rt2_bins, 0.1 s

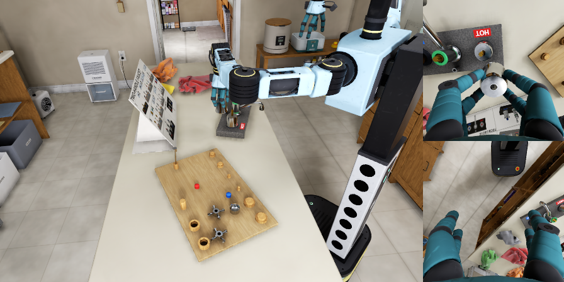R 363 -192 368, 0 0 -100, 0 100 0, 112, tips 19 -66 131, 19 66 131, -19 66 131, -19 -66 131. L 482 298 164, 0 1 -100, -42 91 1, 30, tips 19 24 130, 19 -23 131, -19 -23 131, -19 23 130. Base. Camera -259 1073 767, 58 -55 -61, -71 -70 -4

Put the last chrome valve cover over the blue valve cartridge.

0 128 128 128 128 128 128 0 128 128 128 128 128 128 128 128 128 128 128 128 135 110 131 128 128 128 219 128 128 128 128 128 128 128 128 128 128 128 128 128 128 128
